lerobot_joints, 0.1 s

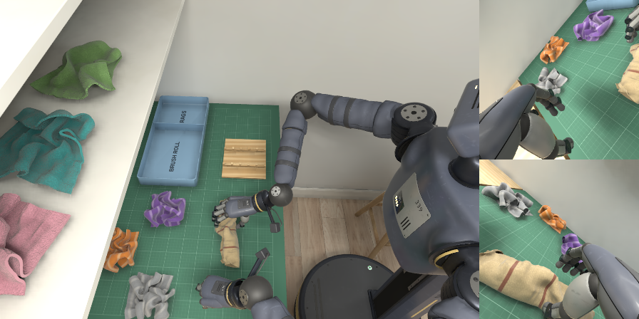R joints 72 35 -107 107 5 -65 99, 574 -93 825, 34 3 -94, 94 8 34, 60, tips 15 9 124, 21 84 125, 4 84 125, -13 85 122, -28 87 109. L joints 81 47 -95 104 54 -53 48, 580 159 892, 0 0 -100, -94 34 0, 45, tips 15 -17 124, 24 -77 126, 6 -77 125, -10 -40 66, -21 -39 59. Torso joints 678. Base. Camera 513 447 1840, 3 -63 -78, -100 -4 0
{"right_j1.pos": 72.4, "right_j2.pos": 35.4, "right_j3.pos": -106.7, "right_j4.pos": 107.3, "right_j5.pos": 4.9, "right_j6.pos": -65.3, "right_j7.pos": 99.1, "right_grip.pos": 63, "right_thumb_x.pos": 14.8, "right_thumb_y.pos": 9.2, "right_thumb_z.pos": 124.4, "right_index_x.pos": 21.2, "right_index_y.pos": 84.0, "right_index_z.pos": 125.3, "right_middle_x.pos": 4.1, "right_middle_y.pos": 84.4, "right_middle_z.pos": 125.4, "right_ring_x.pos": -12.9, "right_ring_y.pos": 85.4, "right_ring_z.pos": 121.6, "right_little_x.pos": -27.6, "right_little_y.pos": 87.1, "right_little_z.pos": 109.2, "left_j1.pos": 81.1, "left_j2.pos": 47.5, "left_j3.pos": -94.5, "left_j4.pos": 103.7, "left_j5.pos": 54.3, "left_j6.pos": -53.0, "left_j7.pos": 48.5, "left_grip.pos": 47, "left_thumb_x.pos": 14.6, "left_thumb_y.pos": -16.6, "left_thumb_z.pos": 124.3, "left_index_x.pos": 24.2, "left_index_y.pos": -76.8, "left_index_z.pos": 125.6, "left_middle_x.pos": 6.1, "left_middle_y.pos": -76.5, "left_middle_z.pos": 125.4, "left_ring_x.pos": -9.9, "left_ring_y.pos": -40.0, "left_ring_z.pos": 65.8, "left_little_x.pos": -21.2, "left_little_y.pos": -38.8, "left_little_z.pos": 59.2, "t1.pos": 678.5, "forward.pos": 0.0, "left.pos": 0.0, "turn_left.pos": 0.0}

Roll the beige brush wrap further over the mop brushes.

{"right_j1.pos": 72.6, "right_j2.pos": 35.0, "right_j3.pos": -106.9, "right_j4.pos": 106.0, "right_j5.pos": 5.2, "right_j6.pos": -64.4, "right_j7.pos": 99.2, "right_grip.pos": 63, "right_thumb_x.pos": 14.9, "right_thumb_y.pos": 9.5, "right_thumb_z.pos": 124.4, "right_index_x.pos": 21.2, "right_index_y.pos": 83.5, "right_index_z.pos": 125.3, "right_middle_x.pos": 4.1, "right_middle_y.pos": 84.8, "right_middle_z.pos": 125.2, "right_ring_x.pos": -13.0, "right_ring_y.pos": 85.9, "right_ring_z.pos": 121.6, "right_little_x.pos": -27.6, "right_little_y.pos": 87.5, "right_little_z.pos": 109.1, "left_j1.pos": 81.1, "left_j2.pos": 47.4, "left_j3.pos": -94.5, "left_j4.pos": 103.7, "left_j5.pos": 54.2, "left_j6.pos": -53.0, "left_j7.pos": 48.5, "left_grip.pos": 47, "left_thumb_x.pos": 14.7, "left_thumb_y.pos": -16.4, "left_thumb_z.pos": 124.3, "left_index_x.pos": 24.1, "left_index_y.pos": -76.1, "left_index_z.pos": 125.6, "left_middle_x.pos": 6.1, "left_middle_y.pos": -76.3, "left_middle_z.pos": 125.3, "left_ring_x.pos": -10.0, "left_ring_y.pos": -40.2, "left_ring_z.pos": 65.8, "left_little_x.pos": -21.5, "left_little_y.pos": -39.4, "left_little_z.pos": 59.6, "t1.pos": 678.8, "forward.pos": 0.0, "left.pos": 0.0, "turn_left.pos": 0.0}
